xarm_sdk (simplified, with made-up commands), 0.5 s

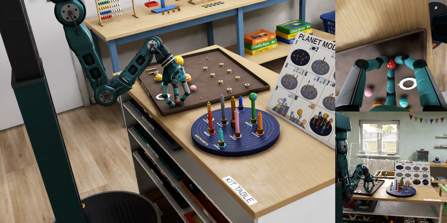R 400 -83 21, 0 0 -100, -69 73 0, 21, tips 0 -18 152, 17 10 152, -16 9 151. Base. Camera -9 -1518 755, 22 86 -46, 94 -31 -12
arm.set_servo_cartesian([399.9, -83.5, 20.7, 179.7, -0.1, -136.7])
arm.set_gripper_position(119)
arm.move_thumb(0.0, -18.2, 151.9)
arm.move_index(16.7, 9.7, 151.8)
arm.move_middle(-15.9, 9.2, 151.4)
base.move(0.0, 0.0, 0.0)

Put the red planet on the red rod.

arm.set_servo_cartesian([399.9, -83.5, 32.8, 179.7, -0.1, -136.7])
arm.set_gripper_position(24)
arm.move_thumb(0.0, -12.4, 149.7)
arm.move_index(9.0, 5.2, 148.6)
arm.move_middle(-9.9, 5.6, 149.1)
base.move(-0.2, 0.0, 0.0)
